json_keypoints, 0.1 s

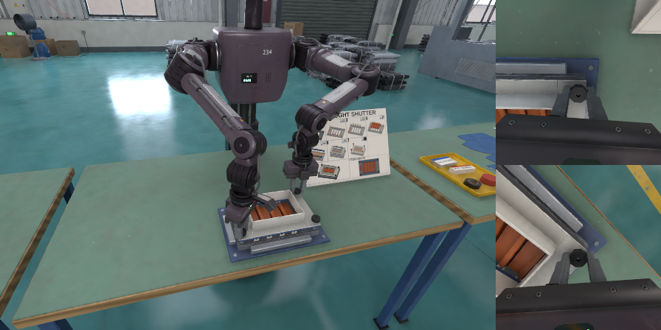R 616 -176 876, 0 0 -100, 75 -66 0, 26. L 469 69 874, -1 1 -100, 7 100 1, 26. Base. Camera 1129 -311 1449, -81 23 -54, 26 97 3
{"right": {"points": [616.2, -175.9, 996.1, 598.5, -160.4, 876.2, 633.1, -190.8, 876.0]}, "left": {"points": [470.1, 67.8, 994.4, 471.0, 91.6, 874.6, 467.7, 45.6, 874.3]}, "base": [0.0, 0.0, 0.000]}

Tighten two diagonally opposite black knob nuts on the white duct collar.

{"right": {"points": [616.7, -175.5, 996.1, 608.8, -168.5, 876.2, 623.7, -181.8, 876.1]}, "left": {"points": [469.5, 69.0, 993.7, 470.1, 78.9, 873.7, 468.2, 59.0, 873.7]}, "base": [0.0, 0.1, 0.001]}
